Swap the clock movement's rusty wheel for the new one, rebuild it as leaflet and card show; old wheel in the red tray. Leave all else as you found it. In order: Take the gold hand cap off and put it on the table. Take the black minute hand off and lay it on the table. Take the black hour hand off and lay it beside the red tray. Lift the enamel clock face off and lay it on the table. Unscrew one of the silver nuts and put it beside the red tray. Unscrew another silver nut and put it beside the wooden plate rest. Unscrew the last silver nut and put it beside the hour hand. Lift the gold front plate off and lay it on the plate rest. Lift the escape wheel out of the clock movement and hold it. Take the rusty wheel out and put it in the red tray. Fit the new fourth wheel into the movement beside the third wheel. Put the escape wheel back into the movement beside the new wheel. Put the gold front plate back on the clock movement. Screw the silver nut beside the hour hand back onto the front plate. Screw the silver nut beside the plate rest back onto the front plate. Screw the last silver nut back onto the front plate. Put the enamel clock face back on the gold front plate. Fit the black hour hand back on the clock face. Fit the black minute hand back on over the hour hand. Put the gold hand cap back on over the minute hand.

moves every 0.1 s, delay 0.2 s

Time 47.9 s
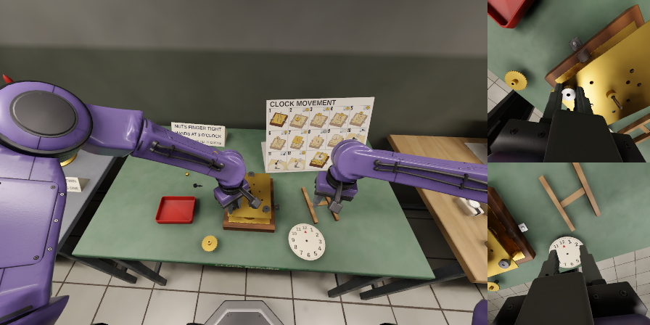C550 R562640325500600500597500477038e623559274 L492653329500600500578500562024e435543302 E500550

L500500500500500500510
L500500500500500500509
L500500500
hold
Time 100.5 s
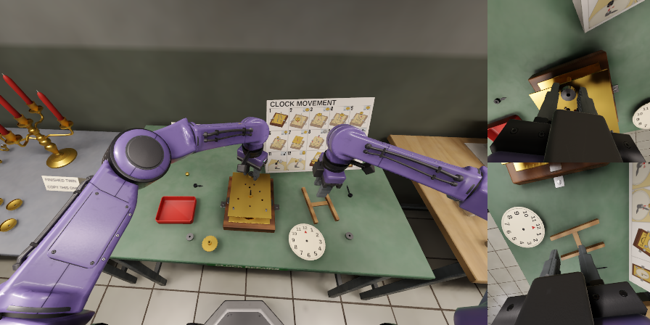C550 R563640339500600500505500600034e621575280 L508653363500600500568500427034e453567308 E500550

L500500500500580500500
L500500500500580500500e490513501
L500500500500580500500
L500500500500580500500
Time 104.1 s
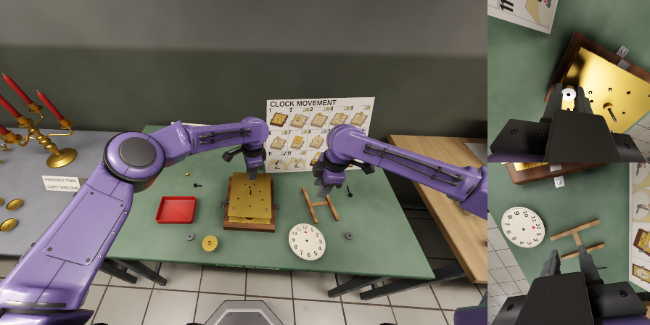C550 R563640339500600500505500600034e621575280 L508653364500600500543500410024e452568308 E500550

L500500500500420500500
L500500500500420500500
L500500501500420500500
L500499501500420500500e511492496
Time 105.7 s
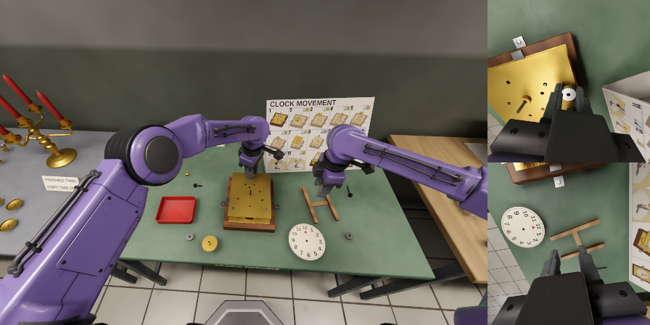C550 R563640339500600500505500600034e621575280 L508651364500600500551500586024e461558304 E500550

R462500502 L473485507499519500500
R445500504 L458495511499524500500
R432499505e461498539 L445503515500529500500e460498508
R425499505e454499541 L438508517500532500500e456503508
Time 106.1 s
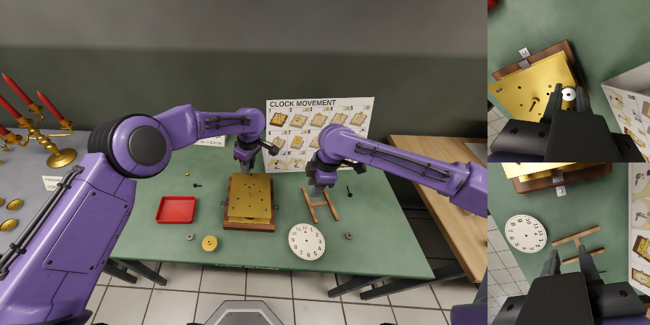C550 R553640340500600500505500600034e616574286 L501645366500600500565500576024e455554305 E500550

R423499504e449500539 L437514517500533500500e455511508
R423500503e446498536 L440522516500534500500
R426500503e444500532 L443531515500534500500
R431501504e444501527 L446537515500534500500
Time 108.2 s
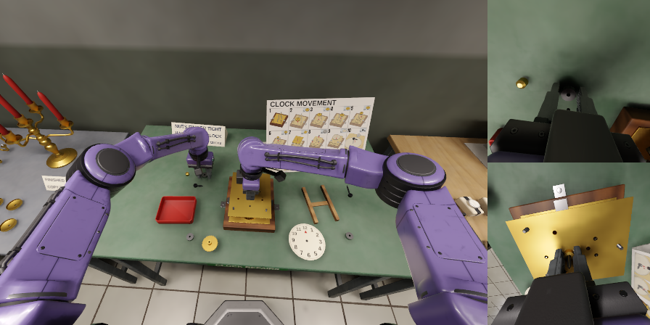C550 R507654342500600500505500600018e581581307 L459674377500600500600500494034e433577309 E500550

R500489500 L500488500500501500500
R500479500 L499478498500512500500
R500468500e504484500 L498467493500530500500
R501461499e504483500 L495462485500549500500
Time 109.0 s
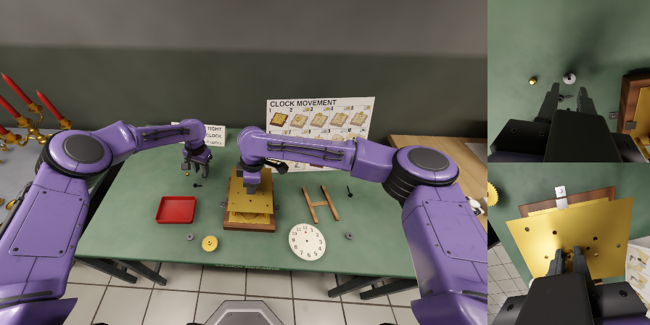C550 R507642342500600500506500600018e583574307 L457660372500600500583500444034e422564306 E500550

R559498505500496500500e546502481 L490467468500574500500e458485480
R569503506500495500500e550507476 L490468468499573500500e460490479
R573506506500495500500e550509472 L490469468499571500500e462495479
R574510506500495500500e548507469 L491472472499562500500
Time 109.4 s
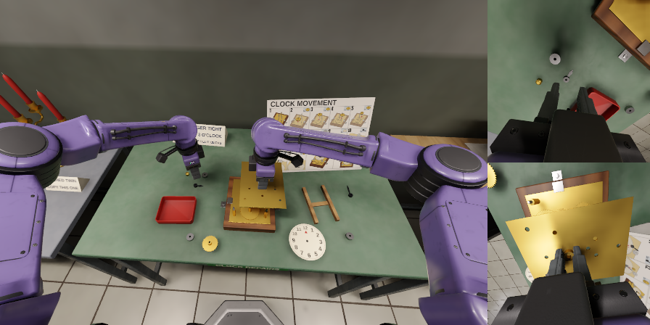C550 R521639344500600500502500600018e596574301 L454650362500600501516501401034e408558300 E500550

R573515505500495500500e543508468 L492478478500547500500
R570522505500495499500e537511469 L495485485500530500500
R568529505501496499500e531513471
R564536505501496499500e525515474
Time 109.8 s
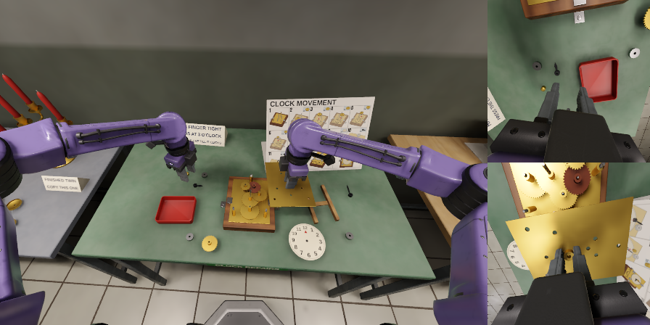C550 R545643346499600499495501600018e610577291 L451641354500600501453501412034e399557294 E500550

R560541505500496500500e521517475 L500500498499502500500
R550543504500496500500
R537542502500496500500 L499500499
R522536501
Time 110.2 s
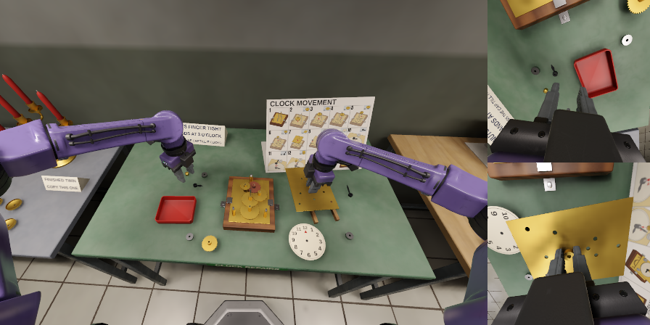C550 R565655348499600499490501600018e617582283 L451640353500600500445500416034e398557294 E500550

R510527500
R502516500
hold
R499501499
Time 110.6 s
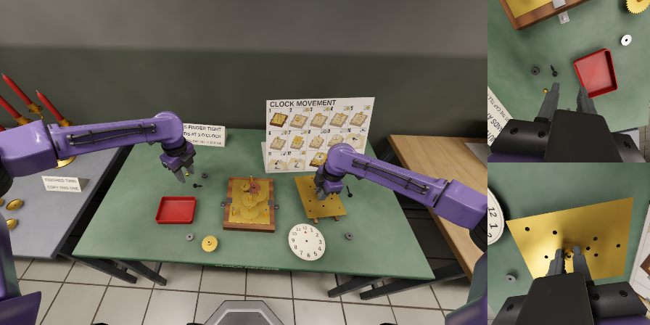C550 R573668348499600499487501599018e617586282 L451640353500600500445500416034e398557294 E500550

hold
hold
hold
hold
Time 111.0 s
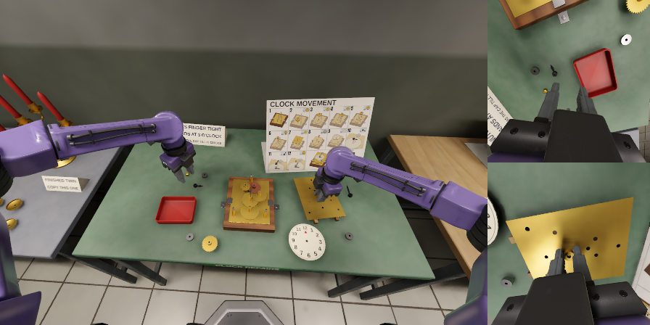C550 R573669348500600500487500599018e617586283 L451640353500600500445500416034e398557294 E500550

hold
hold
L500499499
hold
hold
R500500499500500500515
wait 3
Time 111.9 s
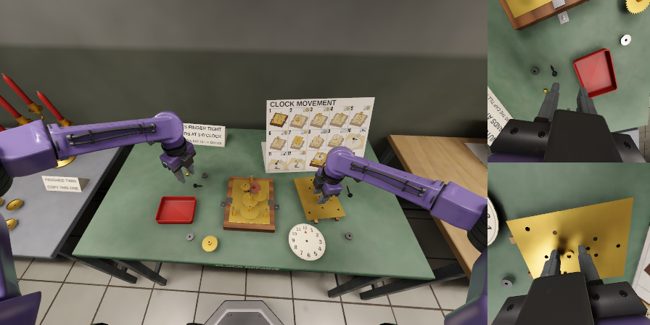C550 R573669348500600500488500599033e618586283 L451640353500600500445500416034e398557294 E500550

R500497500
R500490500
R496480500500499500500
R489472501
R475470502500498499500e493493510
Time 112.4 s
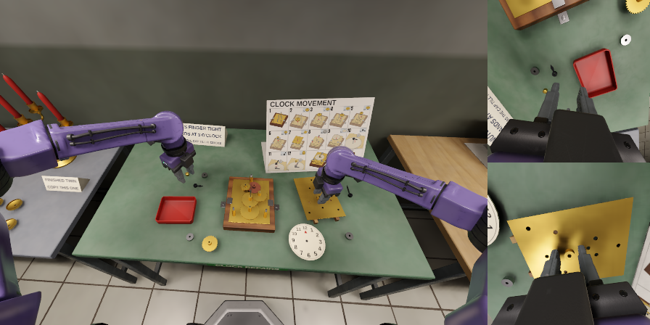C550 R573667348500600500488500599033e618585282 L451640353500600500445500416034e398557294 E500550

R459472504500497500500e485495518
R445475505499496500500e477496525
R437476506500496500500e471493530 L499500500
R434476506500496500500e466493531
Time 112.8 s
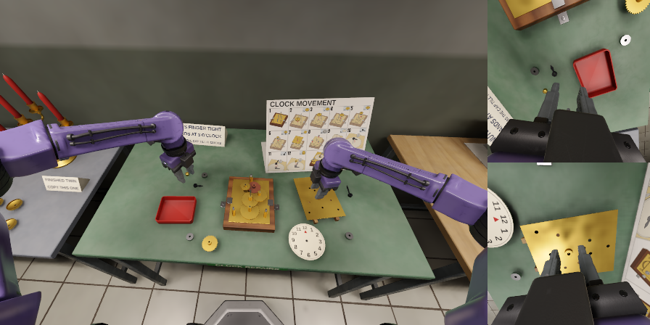C550 R564658349500600500485500599033e614583287 L451640353500600500445500416034e398557294 E500550

R434476505500496500500e464492530
R433477505500496500500e459493530
R433479505500496500500e454493530
R432481506500496500500e452492527
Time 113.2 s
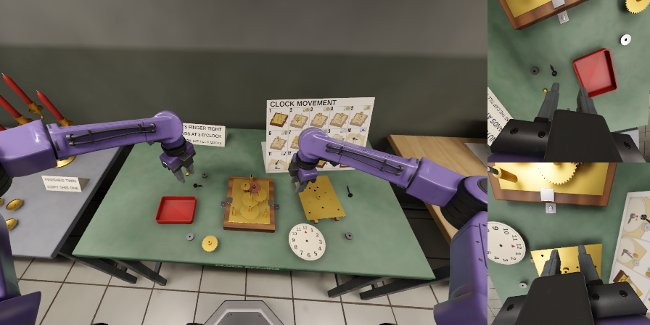C550 R544651351500600500481500598033e603580297 L451640353500600500445500416034e398557294 E500550

R432482506500496500500e448492525
R433485505500496500500e447494521
R437489504500496501500e448498517
R446500504501496501500
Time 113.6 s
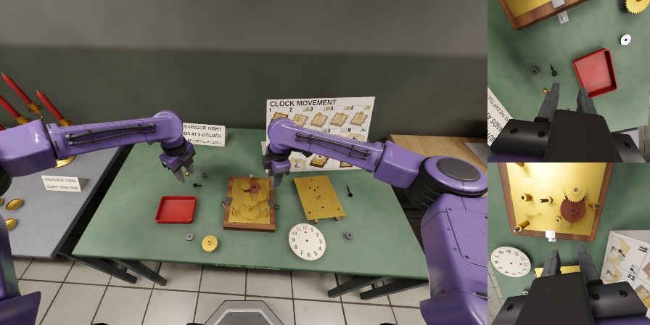C550 R522644353501600499476501597033e587577305 L451640353500600500445500416034e398557294 E500550

R459514503
R473527502501498500500
R487535501
R495535500500499500500e491520499
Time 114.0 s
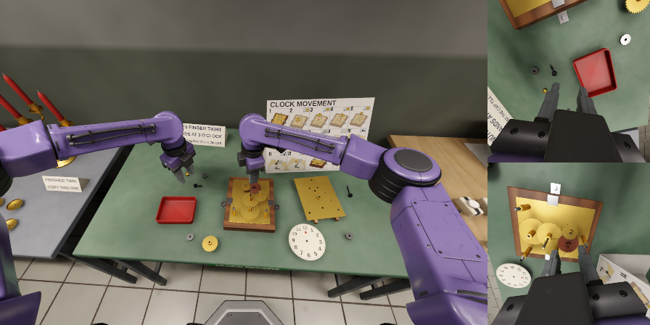C550 R505645354500600500473500596033e573580309 L451641353500600500445500416034e398557294 E500550

R500529500
R500519500
R500510500
hold
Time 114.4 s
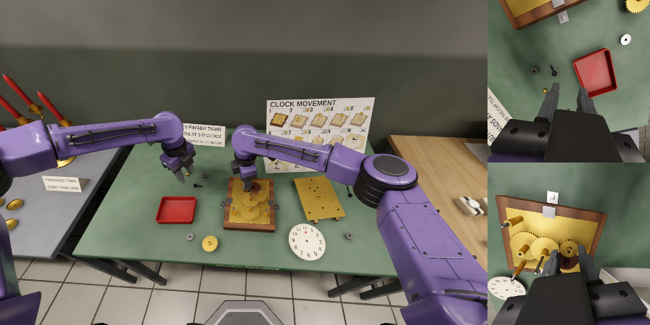C550 R502655354501600499472501596033e570585308 L451640353500600500445500416034e398557294 E500550

hold
hold
hold
R501500500500500500467
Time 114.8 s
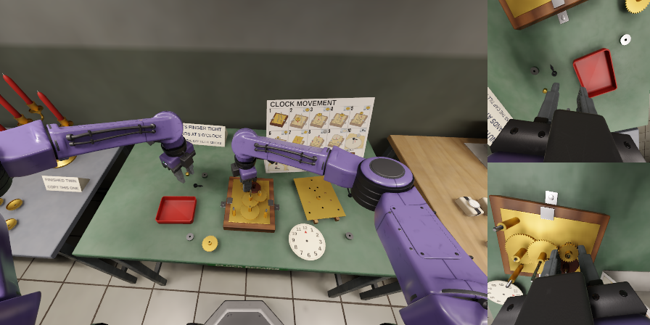C550 R502657354500600500472500596033e570585308 L451640353500600500445500416034e398557294 E500550

hold
hold
hold
R500496500
R500489499
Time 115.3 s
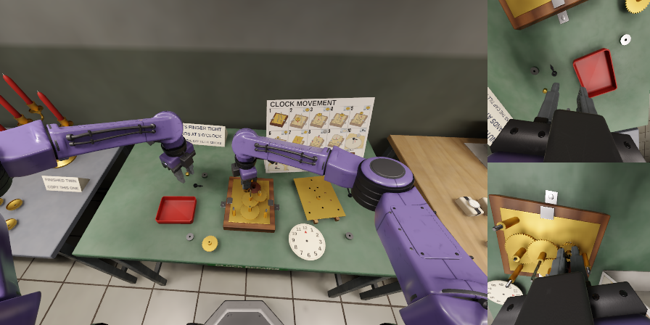C550 R503657354500600500472500596011e570585308 L451640353500600500445500416034e398557294 E500550

R500479499
R500471499
R500466499e505484501 L504500500
R500464500e505486500 L512500500
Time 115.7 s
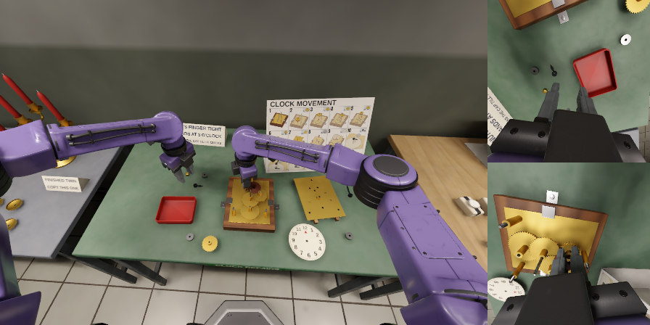C550 R502652354500600500472500596011e571582308 L451640353500600500445500416034e398557294 E500550

R503465499e508485499 L526500500
R509467498 L542500500
R523476494500500500500 L557501500
R540486490 L566501501e546499522
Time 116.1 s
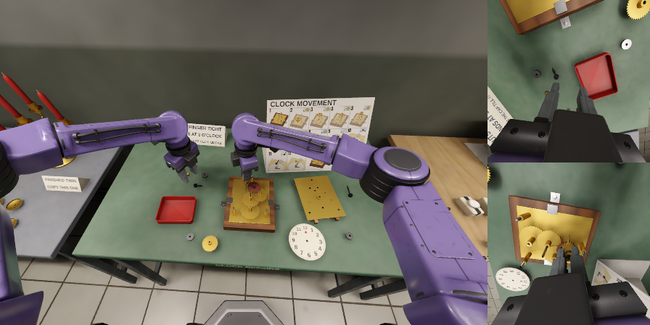C550 R504641354500600500472500596011e574578309 L458641353500600500445500416034e403557297 E500550

R556496486 L571501501e550502521
R567502483 L572501501e553504519
R572504481 L573501500e556506517
R573505480 L572501500e557507513
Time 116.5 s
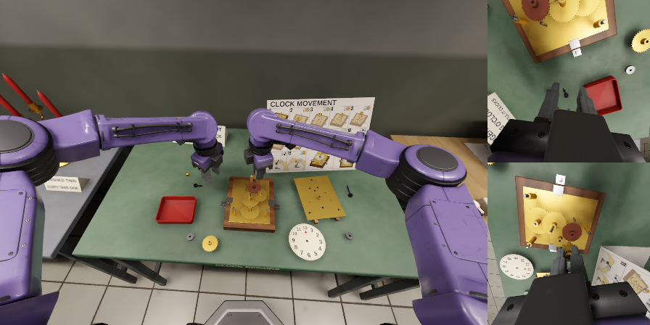C550 R518637350500600501472499596011e589575305 L479641353500600499445499416034e418557304 E500550

R573505480 L569502500e557510510
R573505480 L562504500e553511506
R570504482 L550511500e544515504
R564504483 L534523500
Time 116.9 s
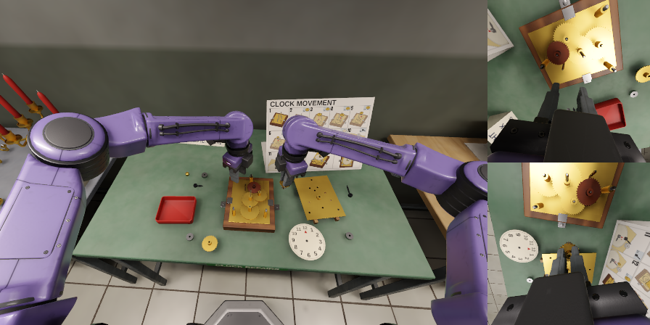C550 R541639344500600501472499596011e608576293 L501641354500600499445499416034e437559308 E500550

R552503486 L519532500
R538503490 L507538501
R523502494 L501536501
R512501497 L500529500
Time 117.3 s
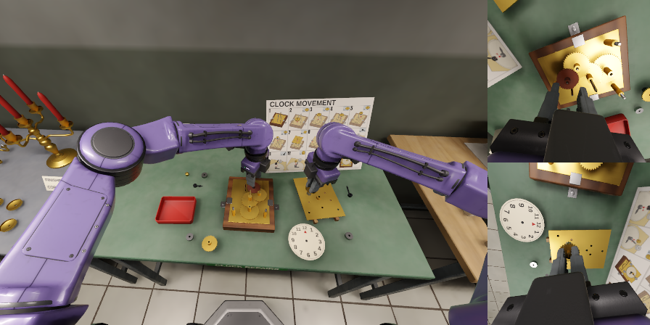C550 R559640340500600500472500596011e619576282 L510650354500600499445499416034e445566309 E500550

L499519501
hold
L499504500
hold
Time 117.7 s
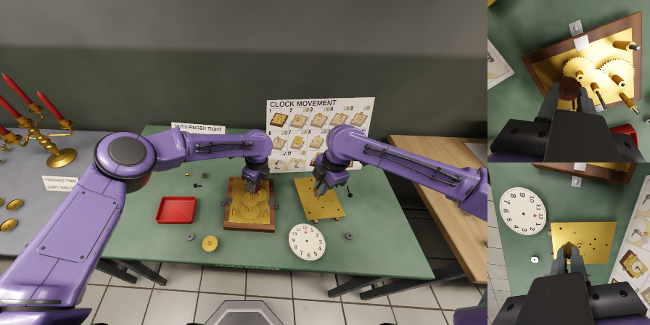C550 R563640339500600500471500596011e621576280 L510658354500600499445500416034e447570309 E500550

hold
L500500500
L500500500500500500467
hold
hold
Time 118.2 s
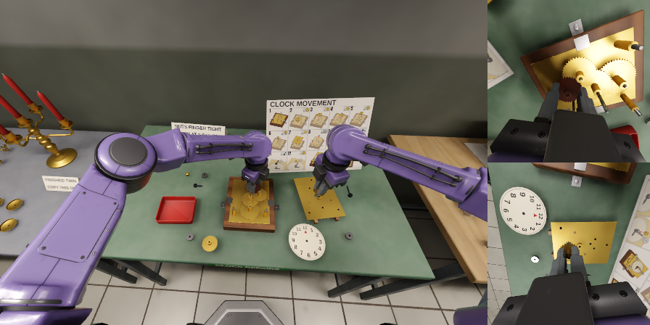C550 R563640339500600500472500596011e621576280 L510658354500600500445500416034e447570309 E500550

hold
L500498500
L500493500
L500485500
L500477500e495490500
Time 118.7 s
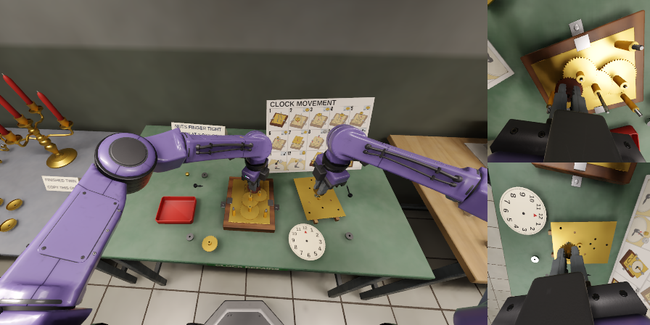C550 R563640339500600500472500596011e621576280 L510658354500600500445500416012e447570309 E500550

L500471500
L500467500
L500465500
L497464499500497500500
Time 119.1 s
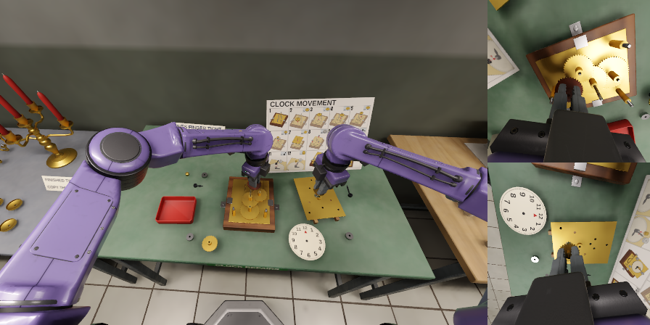C550 R563640339500600500472500596011e621576280 L510650354500600500445500416012e446566309 E500550

L492464497500493500500
L480469495500487500500
L467478491500483501500e469477495
L453492488500479500500
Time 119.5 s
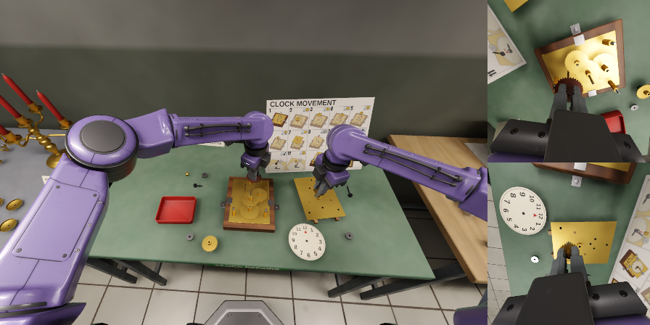C550 R563640339500600500472500596011e621576280 L508638353500600500451501413012e442558307 E500550

L442504485499476500500
L436512484499474500500
L433516483499474500500e448488485
L434519482499473500500e450493484
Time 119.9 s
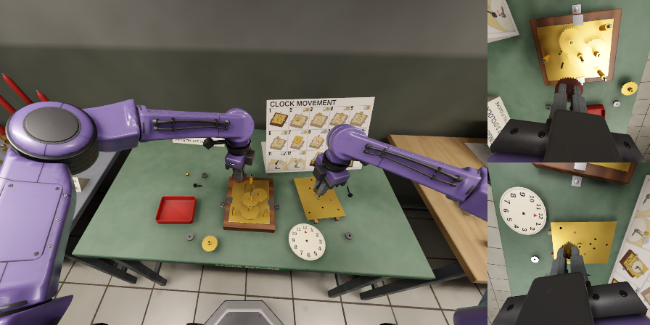C550 R563640339500600500472500596011e621576280 L492637349500600501474501404012e427551304 E500550

L434522482499473500500e452498483
L435523482499473501500e455498481
L435523483499474501500e457499479
L436523483500474500500e458501477
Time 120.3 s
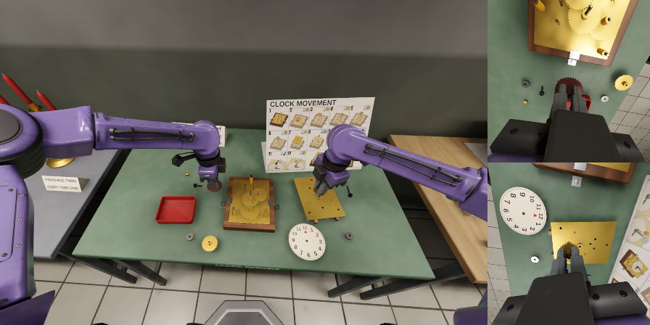C550 R563640339500600500472500596011e621576280 L471644344500600500504500400012e411549299 E500550

L438523483500474500500e460503476
L443521484500476500500
L451518486499480500500
L463513490499486501500
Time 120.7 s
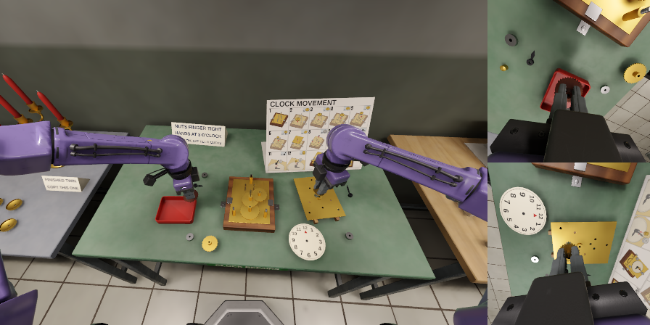C550 R563640339500600500472500596011e621576280 L450651339501600501532500405012e398550291 E500550

L475509493500491501500
L486505496500495501500
L494502498
hold
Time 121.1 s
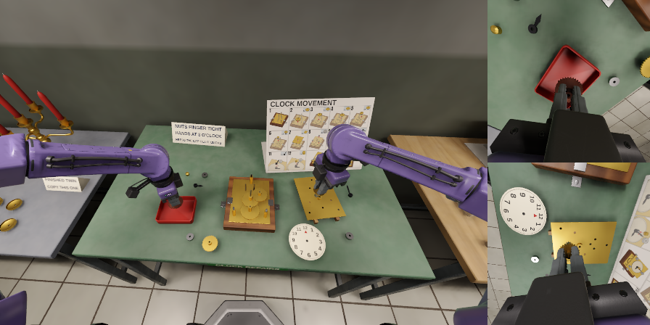C550 R563640339500600500472500596011e621576280 L440655336500600500544500410012e393551287 E500550

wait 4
L500500501
hold
hold
hold
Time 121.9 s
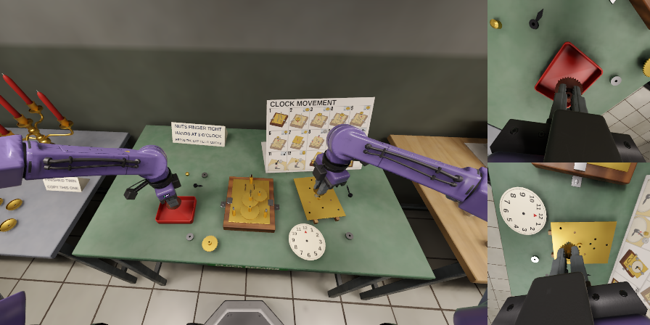C550 R563640339500600500472500596011e621576280 L440655336500600500545500411012e393551287 E500550

hold
L499505499
L498511499
L498520499
L499525500e503514508
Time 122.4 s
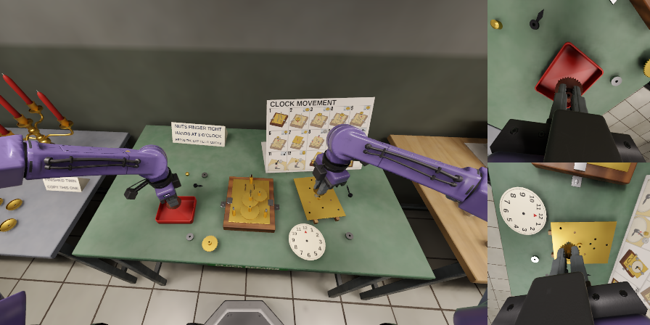C550 R563640339500600500472500596011e621576280 L440656336500600500545500411012e393551288 E500550

L500524500
L500518500
L500510500
hold
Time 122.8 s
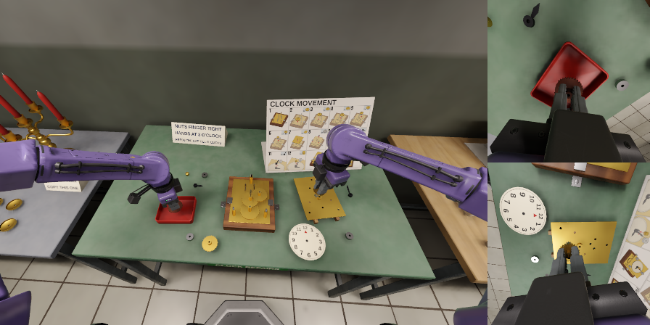C550 R563640339500600500472500596011e621576279 L439663336500600500545500411012e394555290 E500550

hold
hold
L500500500500500500522
hold
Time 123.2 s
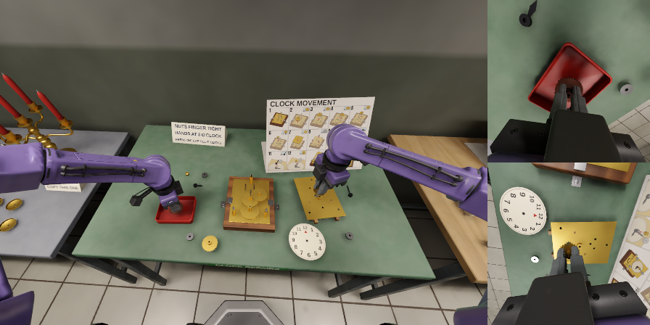C550 R563640339500600500472500596011e621575280 L439665336500600500545500411012e394556291 E500550

hold
hold
L500499499
L500492499
L501484499500502500500
